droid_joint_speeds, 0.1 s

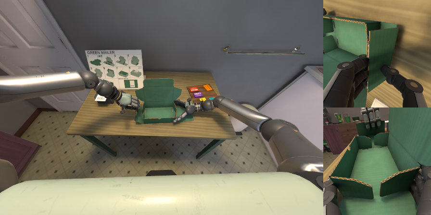R joints 47 43 -70 70 -41 47 115, 555 -96 838, 2 96 -26, 100 -3 0, 126, tips 0 -83 141, 23 81 143, 0 74 145, -23 71 145. L joints 97 50 -116 105 -40 8 59, 553 154 892, 15 -47 -87, -3 88 -48, 7, tips 0 16 146, 23 -7 146, 0 -8 147, -23 -11 147. Torso joints 740. Base. Camera 129 -2 1458, 59 -2 -80, -3 -100 0

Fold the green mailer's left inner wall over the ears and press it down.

[0.01, -0.01, -0.01, -0.02, 0.00, 0.01, 0.00, 0.01, 0.000, 0.000, 0.000, 0.000, 0.000, 0.000, 0.000, 0.000, 0.000, 0.000, -0.017, 0.007, 0.07, -0.39, 0.09, 0.00, -0.28, -0.20, 0.35, 1.00, 0.000, -0.091, -0.061, 0.000, 0.055, -0.020, 0.000, 0.054, -0.029, 0.000, 0.051, -0.031, 0.000, 0.000, 0.000, 0.00]
